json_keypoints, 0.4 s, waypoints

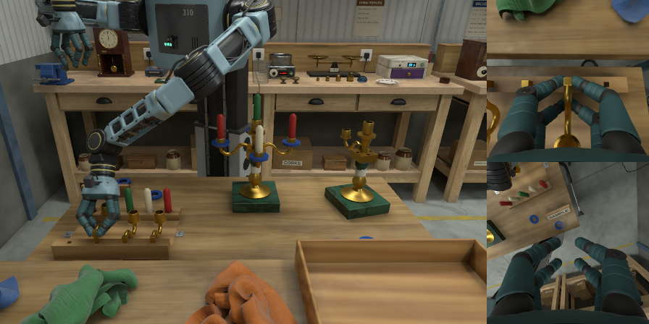R 334 -230 422, 0 0 -100, 15 -99 0, 19, tips 18 -18 131, 19 18 131, -19 18 131, -19 -17 131. L 558 50 66, 50 29 -81, 50 -87 0, 5, tips 18 11 130, 19 -11 131, -19 -3 128, -19 3 127. Base. Camera 1000 696 574, -80 -44 -42, -48 88 1
{"right": {"points": [334.3, -229.8, 542.2, 330.8, -210.2, 422.2, 336.8, -248.9, 422.1], "thumb": [18.2, -17.6, 131.1], "index": [18.6, 17.9, 130.7], "middle": [-18.6, 17.8, 131.3], "ring": [-18.6, -17.4, 131.1]}, "left": {"points": [498.1, 15.9, 163.5, 564.6, 39.5, 65.7, 552.2, 61.3, 65.8], "thumb": [18.2, 10.7, 129.9], "index": [18.6, -10.5, 130.6], "middle": [-18.6, -2.6, 127.7], "ring": [-18.6, 3.5, 127.3]}, "base": [0.0, 0.0, 0.000]}

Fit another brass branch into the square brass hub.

{"right": {"points": [332.9, -230.2, 542.5, 329.3, -210.6, 422.5, 335.3, -249.5, 422.4], "thumb": [18.2, -17.8, 131.1], "index": [18.6, 17.5, 130.9], "middle": [-18.6, 18.1, 131.4], "ring": [-18.6, -17.4, 131.3]}, "left": {"points": [482.4, 39.1, 229.1, 543.2, 73.5, 131.0, 531.1, 89.4, 131.2], "thumb": [18.5, -11.9, 117.2], "index": [18.6, 23.4, 107.1], "middle": [-18.6, 21.8, 109.1], "ring": [-18.6, -20.2, 110.5]}, "base": [-0.3, 0.1, 0.000]}
